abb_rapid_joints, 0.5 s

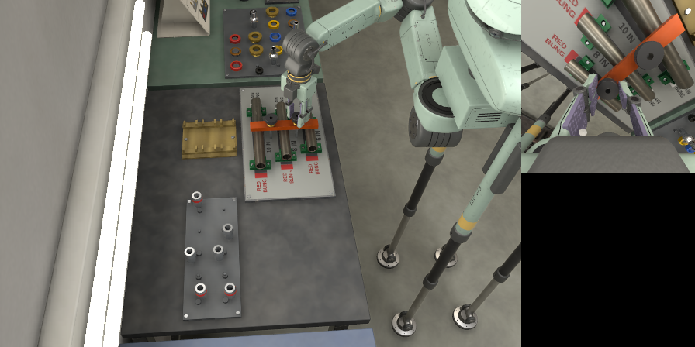R joints 94 112 -78 125 -64 88 167, 555 -162 97, -1 1 -100, 72 -69 -2, 34. Torso joints 619. Base. Camera 717 838 1165, -3 -60 -80, -100 6 -1
MoveAbsJ [93.9,111.7,-77.6,125.0,-64.3,87.5,166.8], vmax, fine, tool0;
g_MoveTo 34.1;
Set_torso [618.7];
Set_base [0.0,0.0,0.0];

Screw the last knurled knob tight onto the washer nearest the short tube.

MoveAbsJ [91.8,104.3,-74.2,125.0,-68.7,94.9,122.2], vmax, fine, tool0;
g_MoveTo 44.3;
